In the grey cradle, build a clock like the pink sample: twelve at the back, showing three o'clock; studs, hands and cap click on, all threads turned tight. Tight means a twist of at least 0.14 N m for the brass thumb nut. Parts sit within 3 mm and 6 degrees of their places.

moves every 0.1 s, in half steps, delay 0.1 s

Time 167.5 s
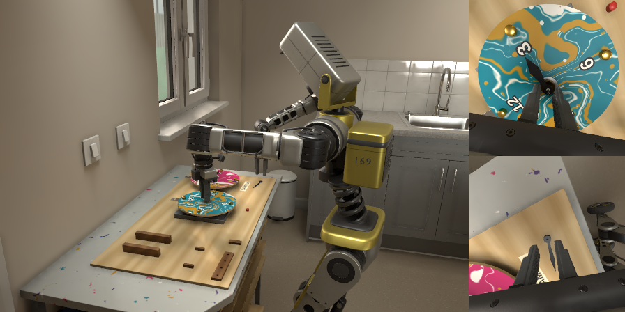C518 R530652655500600500588500453025e595567664 L474648576502600502552501415020e479571506

L500486500498500501500
L505484503497500503500
L510486505497500503500
L507492504497500503500
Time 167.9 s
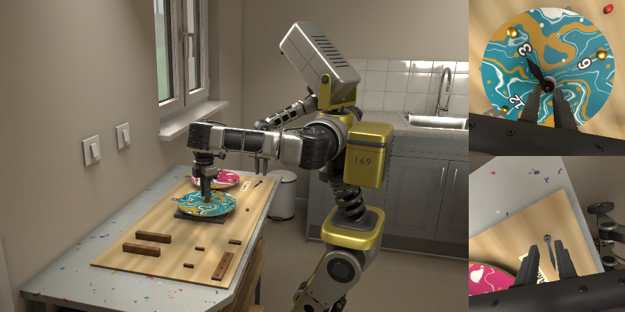C518 R530652655500600500588500453025e595567664 L475645577501600501552500415020e479570507

hold
hold
L500500500500500500489
hold
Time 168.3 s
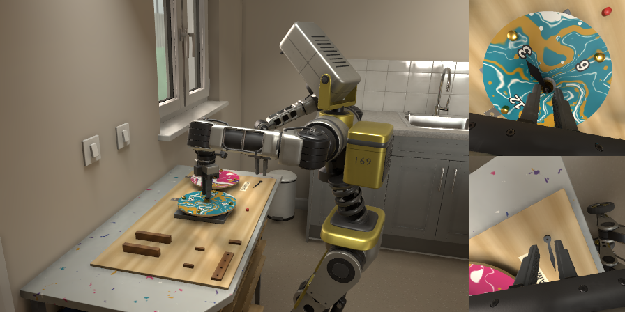C518 R530652655500600500588500453025e595567664 L475645577500600500552500415020e479569508

hold
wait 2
L500506500
L500510500
L500510500
